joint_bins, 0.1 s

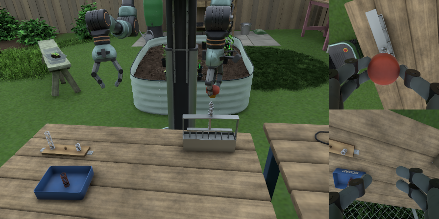R joints 22 -2 88 5 -96 -111, 586 -200 268, 24 12 -96, -39 92 1, 36, tips 0 -27 146, 12 26 146, -12 26 146. L joints 36 -5 68 -5 -104 166, 598 196 269, 0 0 -100, 96 -28 0, 38, tips 0 28 145, 12 -27 146, -12 -26 146. Torso joints 890. Base. Camera 1347 177 618, -84 -18 -50, -18 98 -4

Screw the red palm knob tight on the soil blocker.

128 128 128 128 128 128 73 128 128 128 128 128 128 128 128 128 127 128 126 128 131 128 47 128 128 128 128 128 128 128 128 128 128 128 128 128
